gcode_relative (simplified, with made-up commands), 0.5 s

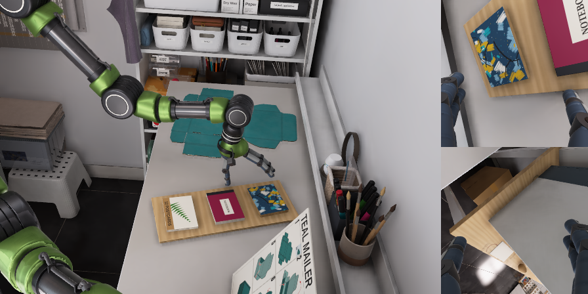R 705 -624 205, 46 -42 -78, 81 -18 56, 126, tips 0 -75 146, 12 74 147, -12 74 147. L 727 220 65, 48 0 -88, -88 0 -48, 126, tips 0 75 145, 12 -74 147, -12 -74 147. Base. Camera 805 -804 923, -13 79 -59, 98 20 5

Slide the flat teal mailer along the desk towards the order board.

T1 G91 G1 X1.0 Y2.8 Z0.5 A-0.2 B-0.5 C-0.3 S126.1
